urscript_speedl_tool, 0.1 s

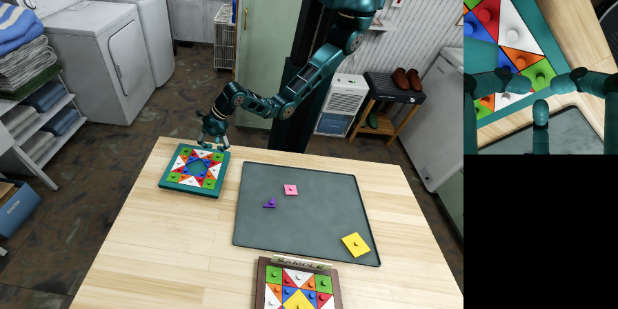R -42 656 659, 0 100 0, 95 0 30, 24, tips 0 -20 136, 18 10 136, -18 10 136. Base. Camera 732, 3 73 69, 100 -4 0

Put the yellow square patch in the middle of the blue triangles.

speedl(in_tool([-0.210, 0.019, 0.002, 0.00, -0.01, -0.34]), a=5)
rq_move(213)
set_thumb([0.000, 0.000, 0.000])
set_index([0.000, 0.000, 0.000])
set_middle([0.000, 0.000, 0.000])
set_base([0.000, 0.000, 0.00])
